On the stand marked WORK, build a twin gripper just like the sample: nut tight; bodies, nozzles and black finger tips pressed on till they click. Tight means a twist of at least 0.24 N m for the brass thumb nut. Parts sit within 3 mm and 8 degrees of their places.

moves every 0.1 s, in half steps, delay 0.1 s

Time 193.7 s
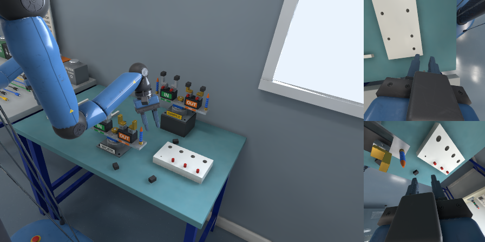C533 R481651460528593477591482537035e419616410 L334674529524594476429500430025e316616463

R554540480471492500500
R568554476463490499500
R576566473457490497500
R570570475459490496500
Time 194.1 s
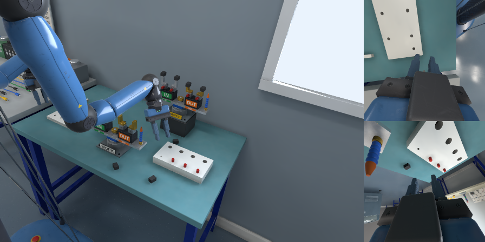C533 R493662456530585457589493546035e425614417 L334674528524594476429500430025e316616463

R557568481467490494500
R538560489477492491500
R517542493488494493500
R505526497495496496500
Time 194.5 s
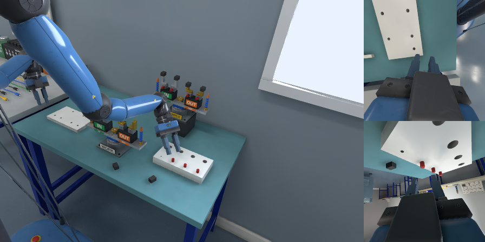C533 R505676452536572440586500552035e435609427 L334674529524594476429500430025e316616463

R500514500
hold
hold
R500500500
hold
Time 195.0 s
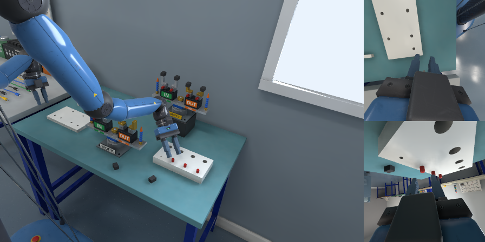C533 R505678452537571440585500553035e436608429 L334674529524594476429500430025e316616463

hold
R499512498
R499524498
R500528500
R500526500
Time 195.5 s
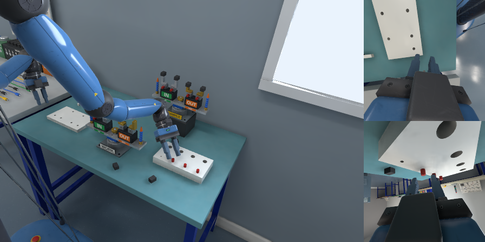C533 R505681452537571440585500553035e437607430 L334674529524594476429500430025e316616463

R500516500
hold
hold
R499500498500500500465
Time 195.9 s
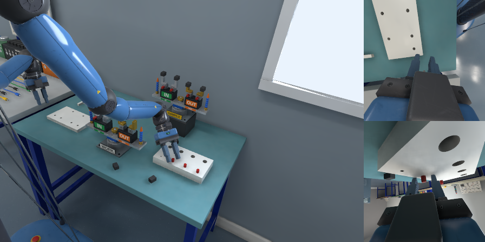C533 R505685452537571440585500553035e438606432 L334674529524594476429500430025e316616463

hold
hold
hold
hold
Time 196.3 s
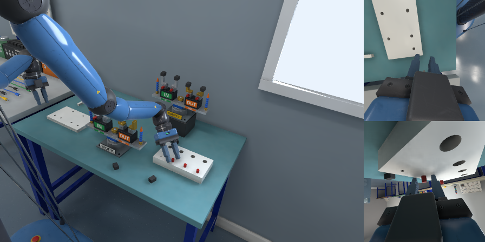C533 R505685452537571440585500553035e438606432 L334674529524594476429500430025e316616463

hold
hold
hold
hold
hold
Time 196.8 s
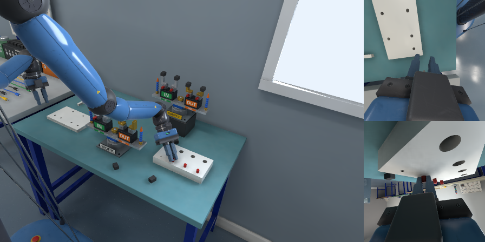C533 R505685452537571440585500553011e438606432 L334674529524594476429500430025e316616463

R500484500
R500468500
R500456500501500502500
R498446501504502502500
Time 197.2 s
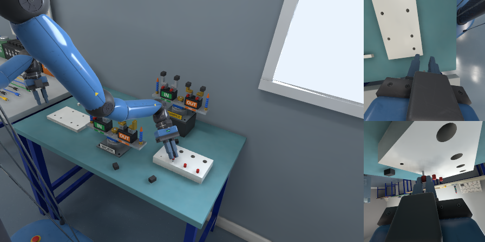C533 R505680452537571440585500553011e437607430 L334674529524594476429500430025e316616463

R496444501512510507500
R491448501518516509500
R469454504523518509500
R440464504526518507500
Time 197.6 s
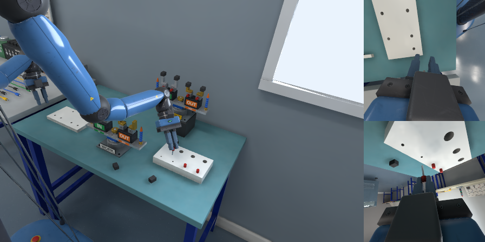C533 R503668452529579446589499546011e434610425 L334674529524594476429500430025e316616463

R411472504530518502500
R390480504531518499500
R391488503525516495500
R408494504521514495500
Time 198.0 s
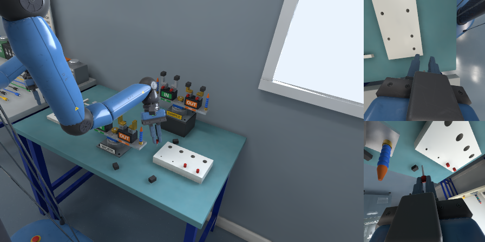C533 R483663453523590462594490533011e423615414 L334674529524594476429500430025e316616463

R435498503515510497500
R453500502509506496500
R452502504509508496500
R439500503514510495500
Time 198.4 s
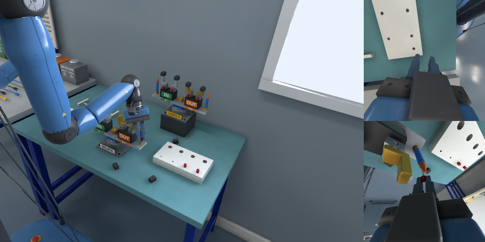C533 R468662454524592470595483525011e414617404 L334674529524594476429500430025e316616463

R416498504520514494500
R392500505525518495500
R382502504531520499500
R381504506534522501500
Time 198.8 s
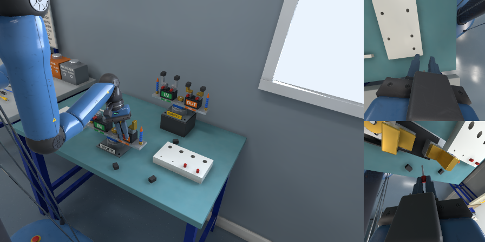C533 R448662455525595483597476510011e409617392 L334674529524594476429500430025e316616463

R394508507538522506500
R411510507536520510500
R434508506528514510500
R456508506523510509500
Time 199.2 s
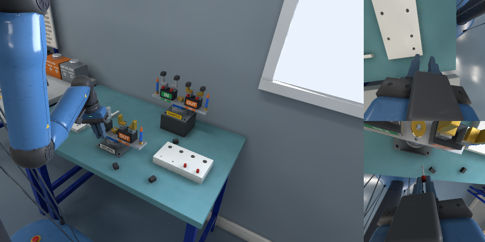C533 R426663456521598504597480489011e408615376 L334674528524594476429500430025e316616463

R468508507520508508500
R470506508522506507500
R463506517532510508500
R460508527543514507500
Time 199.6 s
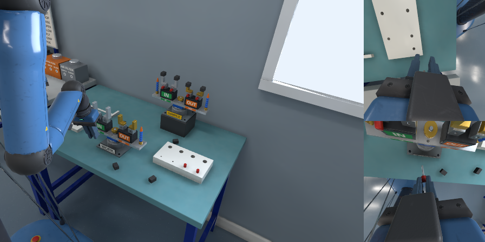C533 R419665458516597520597488480011e411613368 L334674529524594476429500430025e316616463

R474506540552518501500
R491502552553522496500
R506498559548524492500
R515496555540522488500
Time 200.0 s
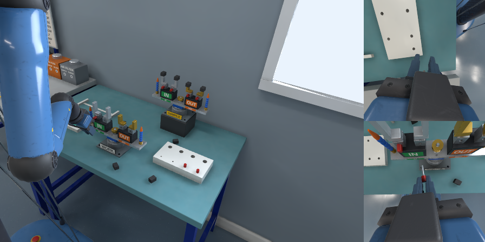C533 R414666467522583551593498463011e418609360 L334674528524594476429500430025e316616463

R516496542527516489500
R512496525517510493500
R508498512
R502498503
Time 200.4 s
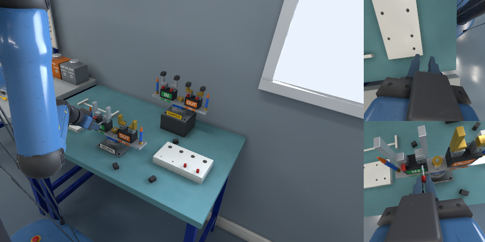C533 R417665475533571562588500453011e421610363 L334674529524594476429500430025e316616463

R501500502
R501500502
hold
hold
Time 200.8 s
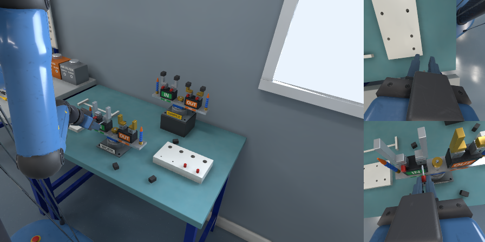C533 R418665476533571562588500453011e420610363 L334674528524594476429500430025e316616463

hold
hold
R502498503
R503498508502500499500
R504498509
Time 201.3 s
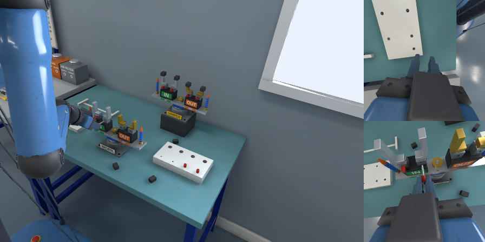C533 R418665476533571562588500453011e420611364 L334674529524594476429500430025e316616463

R504500509
R504500509
R504498509
R503498505
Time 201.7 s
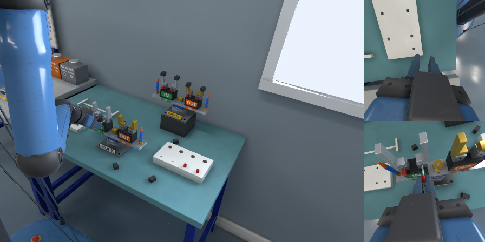C533 R419665478533571563588500453011e419611365 L334674529524594476429500430025e316616463

hold
hold
R507500510
R512500521
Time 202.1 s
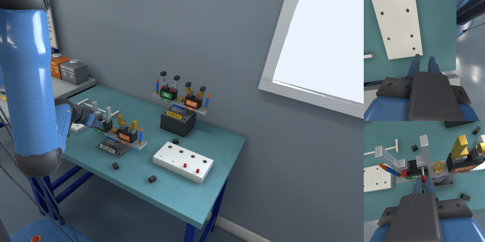C533 R419665479533571563588500453011e418611365 L334674529524594476429500430025e316616463

R511500524
R512498521
R508498512
hold
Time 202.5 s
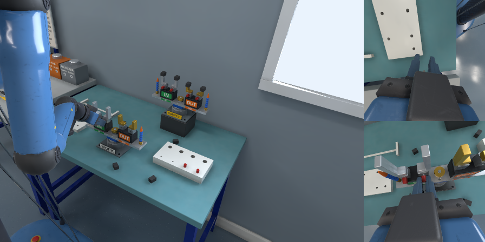C533 R422665484533571563588500453011e415613369 L334674529524594476429500430025e316616463

hold
R500500500500500500512
hold
hold
hold
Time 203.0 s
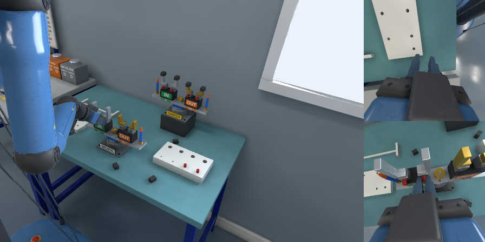C533 R422665484533571563588500453011e415613369 L334674529524594476429500430025e316616463

hold
hold
R499498498
R493494490
R487488477500498500500
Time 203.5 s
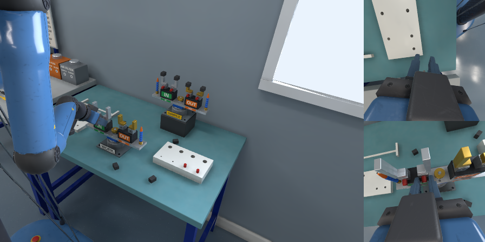C533 R422665484533571563588500453023e415613369 L334674529524594476429500430025e316616463

R482482466497496502500
R479480459492494503500
R485480464488492503500
R499478474483492504500
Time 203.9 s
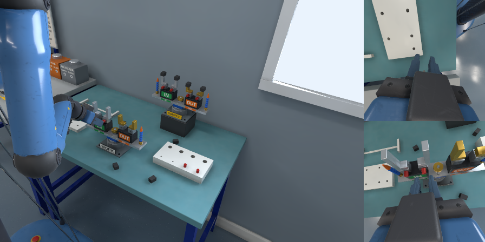C533 R418661477531573561590500456023e418611364 L334674529524594476429500430025e316616463

R525466483475494502500
R545454491468494502500
R551454497467494501500
R548460499472496497500
